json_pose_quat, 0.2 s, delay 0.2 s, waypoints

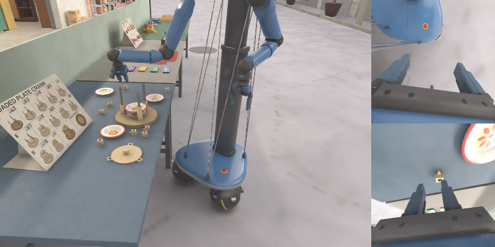R 381 -519 90, -40 -27 -87, 58 -82 -1, 35. L 115 216 62, 0 0 -100, 0 100 0, 94. Base. Camera 1274 859 681, -64 -58 -50, -68 73 1
{"right": {"position": [0.381, -0.519, 0.090], "rotation": [0.072, 0.922, 0.294, -0.243], "gripper": 0.035}, "left": {"position": [0.115, 0.216, 0.062], "rotation": [0.000, 0.000, 1.000, 0.000], "gripper": 0.094}, "base": [0.000, 0.000, 0.000]}

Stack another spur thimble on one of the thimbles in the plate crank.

{"right": {"position": [0.349, -0.562, 0.056], "rotation": [0.088, 0.907, 0.260, -0.320]}, "left": {"rotation": [0.001, 0.001, 1.000, 0.001]}, "base": [0.000, 0.000, -0.001]}
